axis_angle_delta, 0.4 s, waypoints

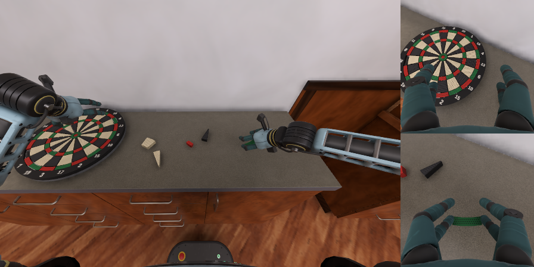R 509 -210 81, 60 28 -75, 47 -88 4, 42, tips 19 -29 131, 19 29 131, -19 32 132, -19 -33 131. L 510 435 218, 61 35 -71, 50 -87 0, 112, tips 19 66 131, 19 -66 131, -19 -66 131, -19 66 131. Base. Head 0 47. Camera 133 0 522, 68 0 -73, 0 -100 0

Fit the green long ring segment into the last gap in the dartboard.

right position: -0.5 -2.1 0.6; rotation: -0.03 -0.11 -0.99 20.9; gripper: 4.2; thumb: 0.0 0.0 0.0; index: 0.0 0.0 0.0; middle: 0.0 -1.4 -0.3; ring: 0.0 1.4 -0.2
left position: 0.0 0.0 0.0
